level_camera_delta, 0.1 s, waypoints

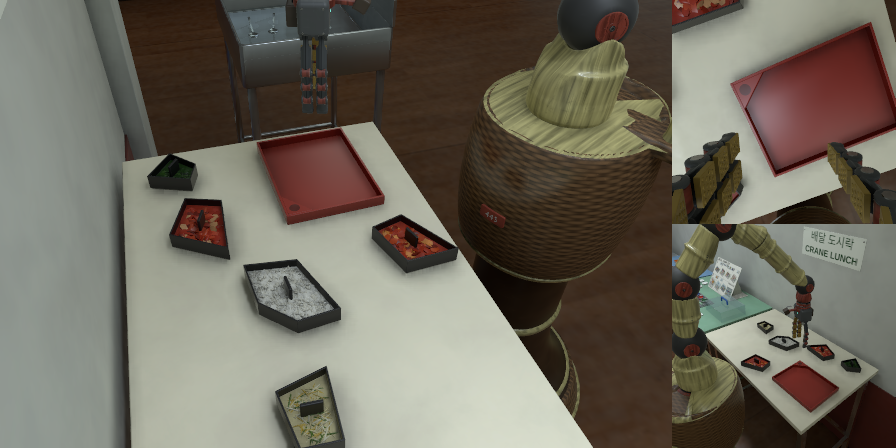R -34 496 919, 0 100 1, 3 -1 100, 79. Base. Camera 745, 0 67 74, 100 0 0

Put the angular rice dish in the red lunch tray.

R490530420499533501451 B500500500
